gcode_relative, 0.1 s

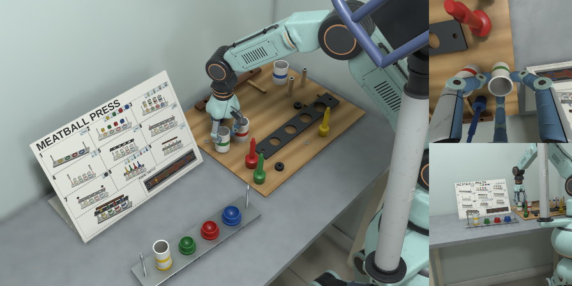R 473 275 85, -1 0 -100, 46 89 0, 37, tips 0 -27 146, 24 13 146, -22 13 146. Base. Camera -393 835 1128, 59 -36 -73, -53 -85 0

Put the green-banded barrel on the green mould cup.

G91 G1 X-11.3 Y11.7 Z6.7 A0.0 B0.0 C0.0 S21.8
